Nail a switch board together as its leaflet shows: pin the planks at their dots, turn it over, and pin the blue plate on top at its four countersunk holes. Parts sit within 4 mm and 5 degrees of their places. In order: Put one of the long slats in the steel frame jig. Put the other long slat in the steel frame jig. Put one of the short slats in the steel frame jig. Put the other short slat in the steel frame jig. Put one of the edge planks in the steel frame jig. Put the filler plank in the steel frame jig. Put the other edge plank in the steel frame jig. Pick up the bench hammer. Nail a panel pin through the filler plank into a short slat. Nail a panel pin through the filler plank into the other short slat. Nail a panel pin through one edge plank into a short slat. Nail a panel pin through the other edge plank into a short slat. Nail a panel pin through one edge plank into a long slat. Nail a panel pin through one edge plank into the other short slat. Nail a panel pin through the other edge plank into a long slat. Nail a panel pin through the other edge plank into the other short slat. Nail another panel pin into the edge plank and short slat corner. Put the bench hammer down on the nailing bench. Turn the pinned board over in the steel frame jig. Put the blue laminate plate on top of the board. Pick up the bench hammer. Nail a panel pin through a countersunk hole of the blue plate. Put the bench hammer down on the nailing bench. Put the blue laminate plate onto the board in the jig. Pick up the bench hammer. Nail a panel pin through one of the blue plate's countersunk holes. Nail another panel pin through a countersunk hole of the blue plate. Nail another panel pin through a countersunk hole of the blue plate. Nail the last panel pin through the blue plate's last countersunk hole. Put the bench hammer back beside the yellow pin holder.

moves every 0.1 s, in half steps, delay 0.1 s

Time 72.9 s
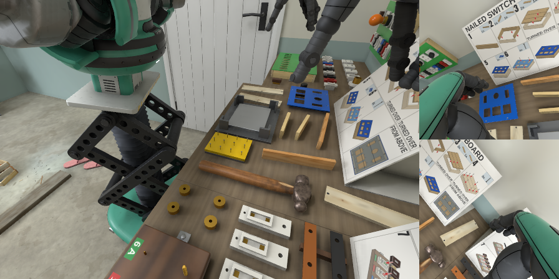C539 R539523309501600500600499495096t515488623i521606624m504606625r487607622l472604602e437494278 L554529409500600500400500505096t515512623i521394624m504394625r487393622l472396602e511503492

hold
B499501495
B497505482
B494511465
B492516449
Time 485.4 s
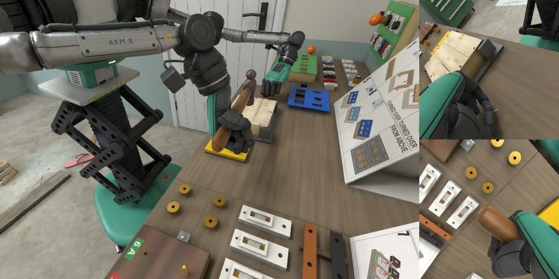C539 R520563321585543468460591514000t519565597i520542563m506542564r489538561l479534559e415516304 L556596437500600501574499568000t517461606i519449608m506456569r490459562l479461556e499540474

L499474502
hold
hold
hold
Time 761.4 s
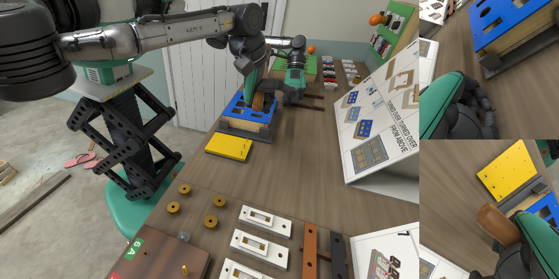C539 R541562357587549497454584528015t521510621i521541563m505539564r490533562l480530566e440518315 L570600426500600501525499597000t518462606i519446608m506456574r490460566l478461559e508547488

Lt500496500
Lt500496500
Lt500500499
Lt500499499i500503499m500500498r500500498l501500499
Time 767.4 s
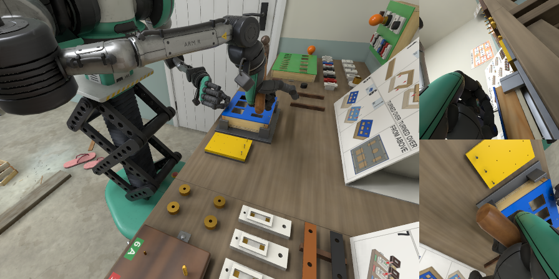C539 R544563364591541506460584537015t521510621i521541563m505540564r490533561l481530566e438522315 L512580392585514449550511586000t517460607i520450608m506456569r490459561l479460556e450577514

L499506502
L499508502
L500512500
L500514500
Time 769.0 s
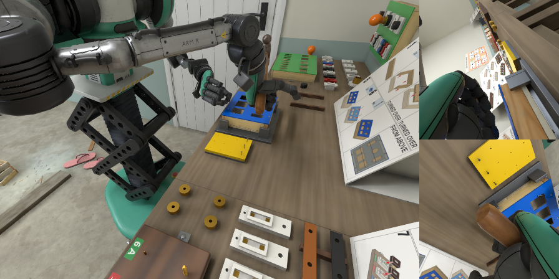C539 R544562361591541504461583539015t521510621i521541563m505540564r490533561l481530566e437522314 L512577392582525448552508585000t517465606i519442607m506457572r490460564l479460557e457575515

R498488475504508500500 L503486497526512526500e576482485
R497484472506508501500 L504486495526514526500l500501501e575480478
R496484470505508502500 L504488495527514527500
R496482470505508502500 L503488497528514525500
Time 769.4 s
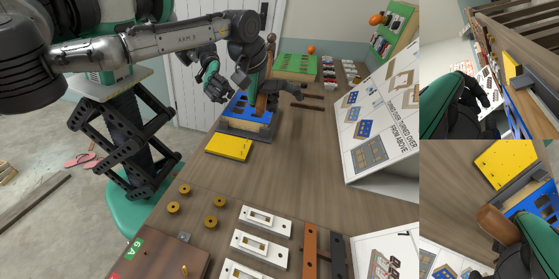C539 R543560356591541499463584540015t521510621i521541563m505540564r490533561l481530566e436521313 L513575391570549448558503581005t518467606i518439607m507456574r490460566l478460559e471572512

R498484471506510501500 L504492495528512525500
R498484471504510500500 L505496493526512526500
R498484471504510500500 L506500492526512526500
R497482472504508500500 L507500490528512525500
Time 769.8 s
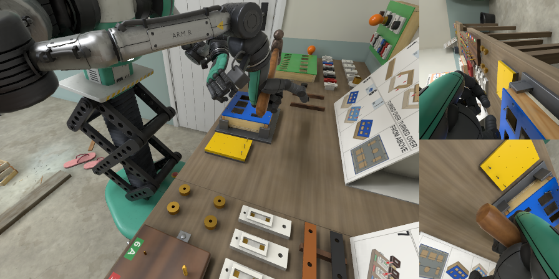C539 R543557349591541494465583543015t521510621i521541563m505540564r490533561l481530566e434520312 L513575391555569454565499576005t518467606i518439607m507456574r490460566l478461560e484568505

R497484472506508501500 L505502489528512525500
R497486472506508501500 L505502489528512525500
R496486474504508500500e492488494 L505504489528512525500
R497486477504506500500 L507502490528512525500
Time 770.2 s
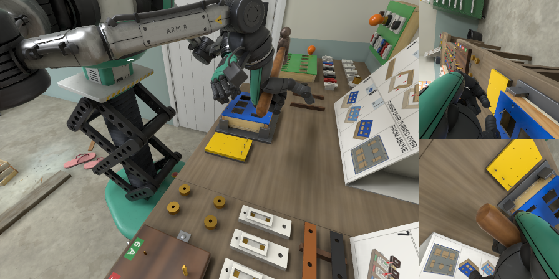C539 R543555343590541489468583545015t521510621i521541563m505540564r490533561l481530566e432519311 L514576389538586465572496570005t518467606i518439607m507456574r490460566l478461560e493565494

R497488481504506500500 L507504490528512525500
R497488481506506501500 L507502490526510525500
R496488483504506500500 L505504489526510525500
R498488484 L505504489526512525500
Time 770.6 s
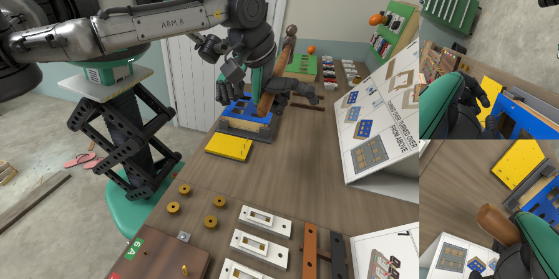C539 R543553339590541485470583546015t521510621i521541563m505540564r490533561l481530566e431517310 L515578387520596481578497563005t518467606i518439607m507456574r490460566l478461560e500560481

R499490488504504500500 L505506489525512522500
R499492488 L504508491522508519500
R497494492 L502518495514504513500
R496494494505502498500 L501524498507502505500
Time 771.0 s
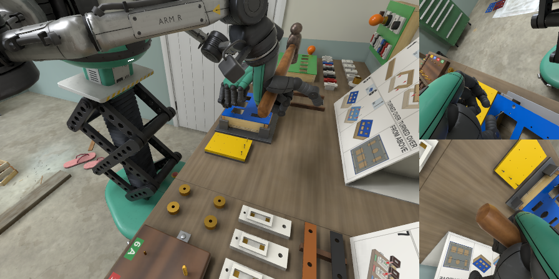C539 R542551336589541482471584547015t521510621i521541563m505540564r490533561l481530566e430516310 L515579386503600497583499556005t518467606i518439607m507456574r490460566l478461560e503555470

R496494498 L499518502
L499506502
R499496502506500501500 L499500502500500500500
hold
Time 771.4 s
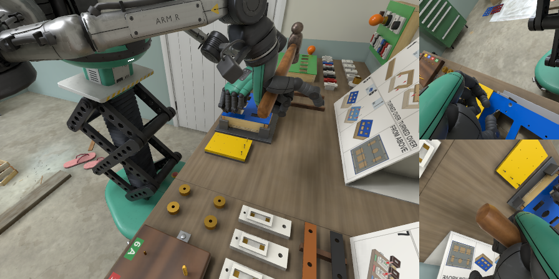C539 R542551335589541481472584547015t521510621i521541563m505540564r490533561l481530566e430516309 L515583386501600500583499555005t518467606i518439607m507456574r490460566l478461560e503555468

hold
L497502497501500498500
L493504495502500495500
L493506495
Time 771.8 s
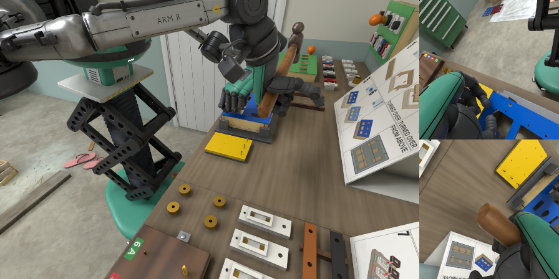C539 R542551334589541481471583547015t521510621i521541563m505540564r490533561l481530566e430516309 L515583386501600501583499555005t518467606i518439607m507456574r490460566l478461560e503555468

L496506498
hold
hold
hold
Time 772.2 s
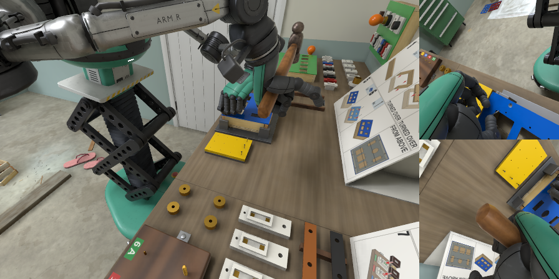C539 R542551335589541481471583547015t521510621i521541563m505540564r490533561l481530566e430516309 L514584385503600502583497555005t518467606i518439607m507456574r490460566l478461560e503556467

Lt500497500i500502500
Lt500495500i500504500
Li500504500
Li501505500
Li501505500
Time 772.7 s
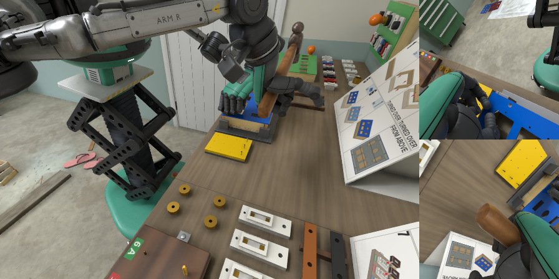C539 R542551335589541481471583547015t521510621i521541563m505540564r490533561l481530566e430516309 L515584385503600501583497555000t518463606i518442608m507456574r490460566l478461560e503556468

Lt500499500
Lt500498500i500504500
Lt500497500
Lt500496500
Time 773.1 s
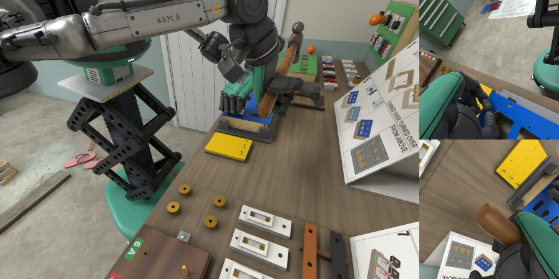C539 R542551335589541481471583547015t521510621i521541563m505540564r490533561l481530566e430516309 L515584385503600501583497555000t518462606i519447608m507456574r490460566l478461560e503556468

Lt500496500
Lt500499499i501503499m500500499l501500499
Lt500499498i501503498m500500497r500500498l501500498
Lr500500497l500500497
Lm500500497
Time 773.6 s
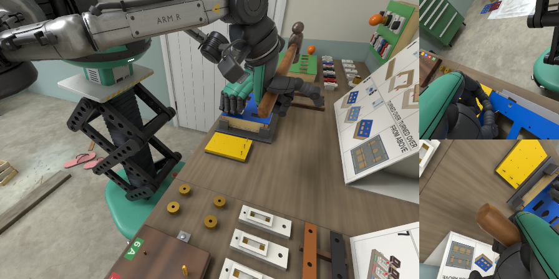C539 R542551335589541481471583547015t521510621i521541563m505540564r490533561l481530566e430516309 L515584385503600501583497555000t517460606i520449608m507456572r490460565l479461558e503556468

Lm500500498r499499498l500499498
L498498499i500502499
L498496499m500500499
Lr500500499
hold
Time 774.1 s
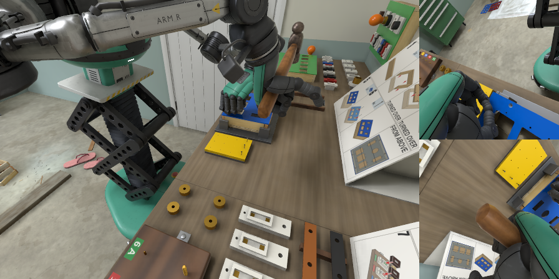C539 R542551335589541481471583547015t521510621i521541563m505540564r490533561l481530566e430516309 L514584385503600502583497555000t517460606i519449608m507456570r490459562l479460556e503555467

hold
Li500501499
Lt500502500i499497500m500500502r500500502l500500501
Lt500506501i499492500r500499503l501501503
Lt500507501i499491500m500500502r500499503
Lt500505500m500500502r500500502l500501503
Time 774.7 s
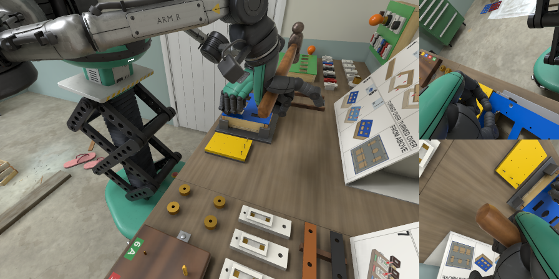C539 R542551335589541481471583547015t521510621i521541563m505540564r490533561l481530566e430516309 L514584385503600501583497555000t517464606i519444607m507456571r490459564l479461558e503555467

Lt500502500m499500502
Lr500501501l500500501
Lm500500502
Lm500500501
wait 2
L499500502
L499502502
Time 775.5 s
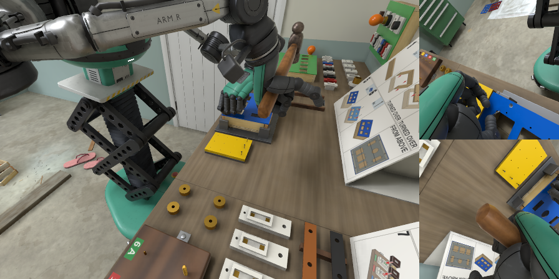C539 R542551335589541481471583547015t521510621i521541563m505540564r490533561l481530566e430516309 L514584385502600501583497555005t517467607i518439608m506456574r490460566l479461560e503555467

L499504502
hold
hold
L498500499
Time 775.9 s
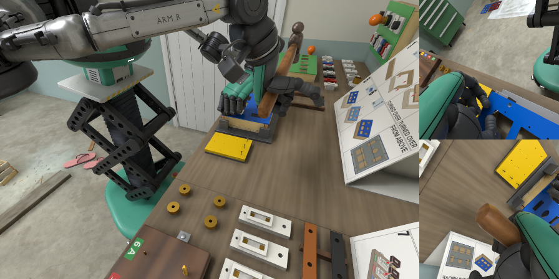C539 R542551335589541481471583547015t521510621i521541563m505540564r490533561l481530566e430516309 L514585385502600501583497555005t517467607i518439608m506456574r490460566l479461560e503556468

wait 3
Lt500495500i500505500
hold
hold
Li500505500
hold
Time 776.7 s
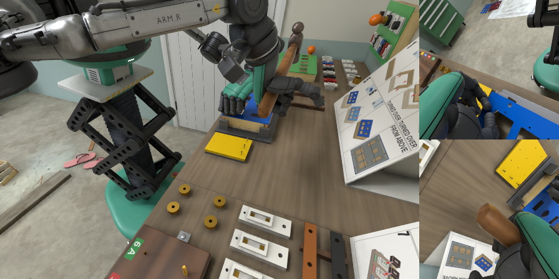C539 R542551335589541481471583547015t521510621i521541563m505540564r490533561l481530566e430516309 L514585385502600501583497555000t517463607i518443608m506456574r490460566l479461560e503556467

Lt500499500i501505500
Lt500497500
Lt500496500
Lt500495500
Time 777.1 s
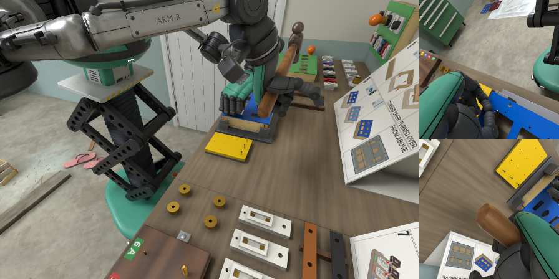C539 R542551335589541481471583547015t521510621i521541563m505540564r490533561l481530566e430516309 L514585385502600501583497555000t517462607i519448608m506457574r490460566l479461560e503556467

Lt500499498i500503498l500500499
Lt500499498m500500498r500500498l500500498
Lm500500497r500500497
Lt501498499m500500497l501499498
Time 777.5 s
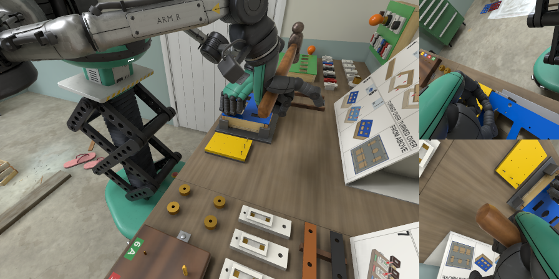C539 R542551335589541481471583547015t521510621i521541563m505540564r490533561l481530566e430516309 L514585385502600501583497555000t517460606i519448608m506456574r490460565l478461559e503556467

L499498502m500500497r500499498l501499498
L499496502
L497494501l500500499
L495492502r500500499
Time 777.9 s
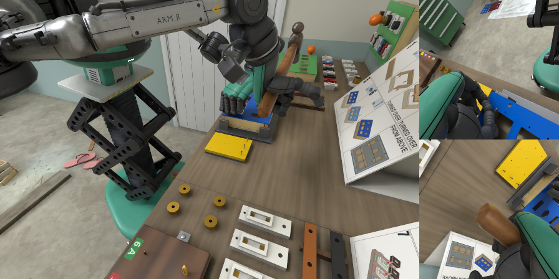C539 R542551335589541481471583547015t521510621i521541563m505540564r490533561l481530566e430516309 L514585385502600501583497555000t518461606i519449608m506456570r490459562l479460556e503556468

L490490502
hold
hold
hold
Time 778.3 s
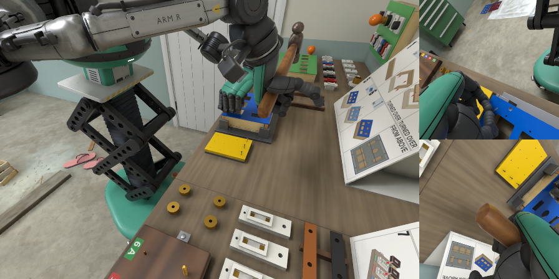C539 R542551335589541481471583547015t521510621i521541563m505540564r490533561l481530566e430516309 L513583385503600501583497555000t518461606i519449608m506456569r490459562l479460556e503556468

R498498505 L497484501499498497500
R498500510504498500500 L495470502493498495500
R497502516504496500500 L494472504483494488500
R498504519505494498500 L494486508478492481500
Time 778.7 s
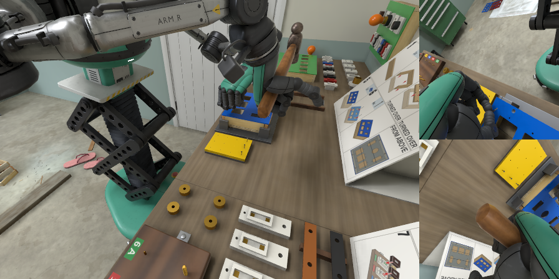C539 R542551336589541482471584547015t521510621i521541563m505540564r490533561l481530566e430516309 L513580385505600498583497556000t518461606i519449608m506456569r490459561l479460556e503555469

R499506522505494498500 L495494511473490477500
R499506523506494501500 L493494510473490477500
R499508528506492501500 L493496510472488479500
R500510530504492500500 L493496510470488478500
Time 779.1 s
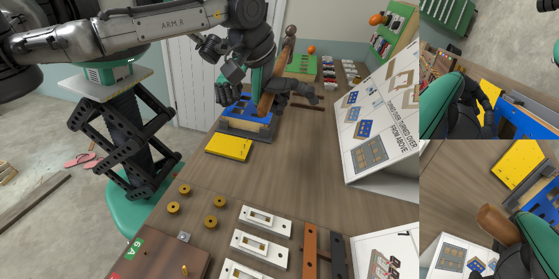C539 R543553340590541486469583546015t521510621i521541563m505540564r490533561l481530566e431517310 L513578386521596481578495563000t518461606i519449608m506456569r490459561l479460556e500560479

R500510530504492500500 L493496510471490476500
R499508532506492501500 L494496508471490476500
R499508532507490499500 L494496508473488477500
R500510530505490498500 L496498509473488477500
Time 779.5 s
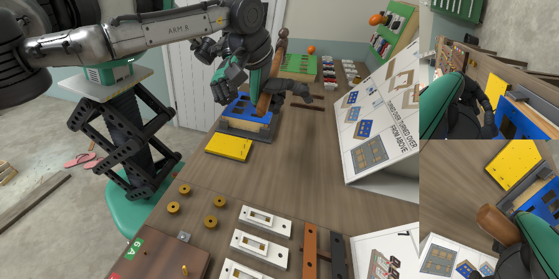C539 R543556346591541491466583544015t521510621i521541563m505540564r490533561l481530566e433519311 L512577387537586465572497570000t518461606i519449608m506456569r490459561l479460556e494565491

R500510530504492500500 L494496508471490476500
R500510530506492501500 L494498508472490475500
R500510530506492501500 L494500508474488474500
R499508528506492501500 L494502508478488471500
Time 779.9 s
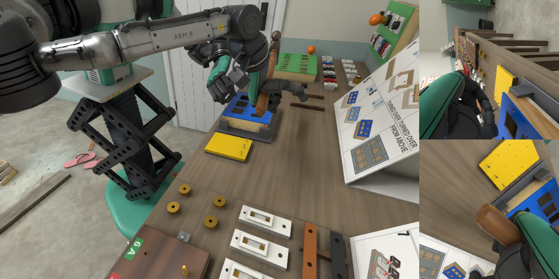C539 R543558353591541497464584542015t521510621i521541563m505540564r490533561l481530566e435520312 L512576389554570453566499575000t518461606i519449608m506456569r490459561l479460556e486568502

R498508525504492500500 L494502508478488471500
R499508523504492500500 L496502509479490469500
R499508523506494501500e508498506 L497504507481490470500
R499504522505494502500e508496506 L497504507481488470500
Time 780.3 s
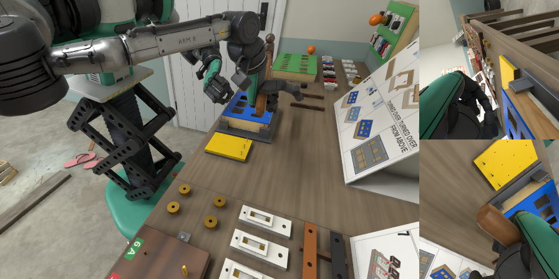C539 R544561358591541502462584539015t521510621i521541563m505540564r490533561l481530566e436521313 L512576390570550449560499580000t518461606i519449608m506456569r490459561l479460556e476571510

R499502517 L495502507478488471500
R497506516506496501500 L495504507478488471500
R498504514506496501500 L495504507482490472500
R499502513 L498506505484490476500
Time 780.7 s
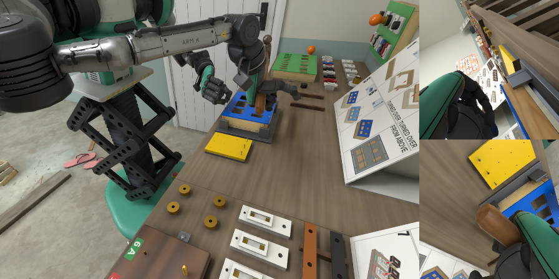C539 R544562362591541504461584538016t521510621i521542563m505540564r490533561l481530566e438521314 L512576391582527449553500585000t518461606i519449608m506456569r490459561l479460556e464574514

R500500509504498500500 L498510504490494483500
R499500508504498500500 L499514502493496490500
L499510502
L500504500
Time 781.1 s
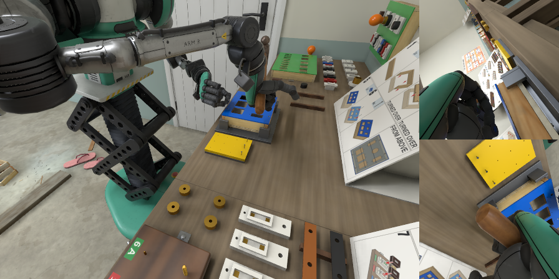C539 R544563363591541506460584537016t521510621i521542563m505540564r490533561l481530566e438522314 L512578392586515451549500587000t518461606i519449608m506456569r490459561l479460556e454576514

hold
R500496500505500502500
hold
R499496502
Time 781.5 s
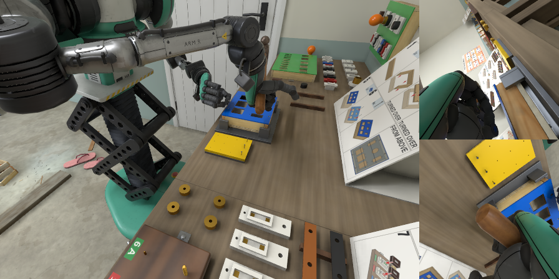C539 R544563363591541506460584537016t521510621i521542563m505540564r490533561l481530566e438522315 L512578392586515451549500587000t518461606i519449608m506456569r490459561l479460556e454576514

L497500501501500494500
L496502500498500484500
L496506500499500478500
L496508498498500475500
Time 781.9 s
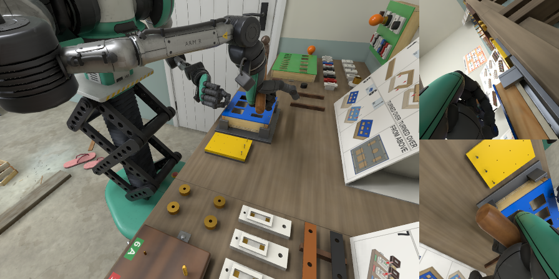C539 R544563364591541506460584537016t521510621i521542563m505540564r490533561l481530566e439522315 L512578392587509451549497587000t518461606i519449608m506456569r490459561l479460556e452576514

L498506499498500480500
L498504499
L500500500
hold
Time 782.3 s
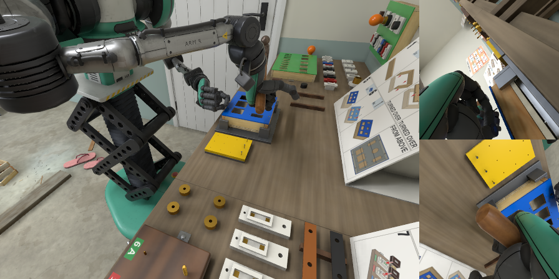C539 R544563364591541506460584537016t521510621i521542563m505540564r490533561l481530566e439522315 L512579392587499451548492587000t518461606i519449608m506456569r490459561l479460556e450577514

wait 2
L499500502
L499502502
L497504501
L498506499
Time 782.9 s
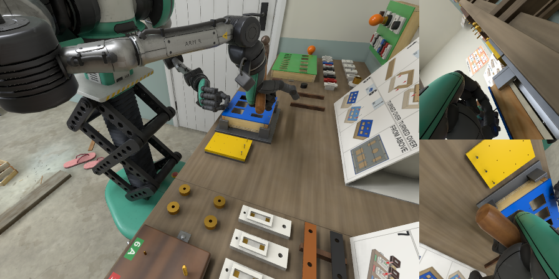C539 R544563364591541506460584537016t521510621i521542563m505540564r490533561l481530566e439522315 L512579392587499451549492587000t518461606i519449608m506456569r490459561l479460556e450577514

L498506499
L500506500
hold
hold
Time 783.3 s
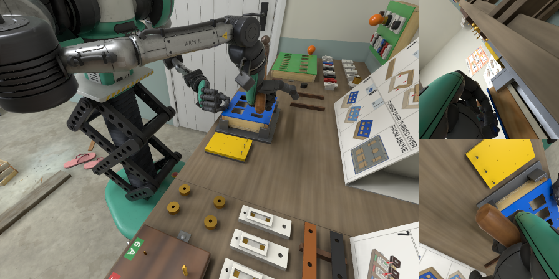C539 R544563364591541506460584537016t521510621i521542563m505540564r490533561l481530566e439522315 L512581392587499451548493587000t517461606i519449608m506456569r490459561l479460556e449577514

hold
L498502499
L498506499
L500508500
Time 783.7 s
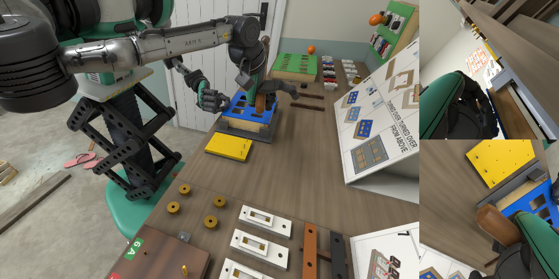C539 R544563364591541506460584537016t521510621i521542563m505540564r490533561l481530566e439522315 L511581392587499451549493587000t517461606i519449608m506456569r490459561l479460556e449577514

L499508502
L499508502
hold
hold
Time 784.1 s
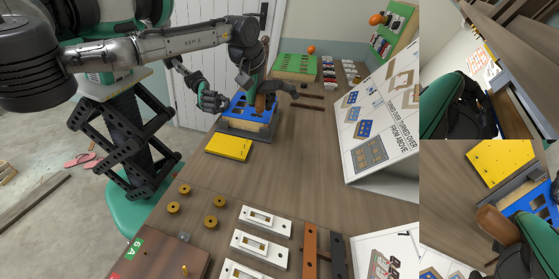C539 R544563364591541506460584537016t521510621i521542563m505540564r490533561l481530566e439522315 L511582392587498451549493587000t517461606i519449608m506456569r490459561l479460556e449577514

R463488484498500504500
R425480467488502508500
R394472454481504509500
R387470453480506511500
